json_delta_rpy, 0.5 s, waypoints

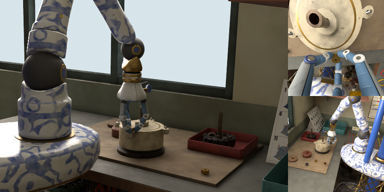R 374 42 116, 0 0 -100, -25 -97 0, 20, tips 0 -18 146, 17 3 146, -11 15 146. Base. Camera -406 -1039 473, 60 78 -19, 80 -60 3

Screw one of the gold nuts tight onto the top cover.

{"arm": {"position": {"x": -1.1, "y": -0.7, "z": 13.1}, "rotation": {"roll": 0.0, "pitch": 0.0, "yaw": 1.4}, "grip": 0.24, "thumb": {"thumb_x": 0.0, "thumb_y": -6.3, "thumb_z": 0.2}, "index": {"index_x": 7.1, "index_y": 8.6, "index_z": 0.3}, "middle": {"middle_x": -9.9, "middle_y": 0.3, "middle_z": 0.1}}, "base": {"forward": 0.1, "left": 0.1, "turn_left": 0.0}}
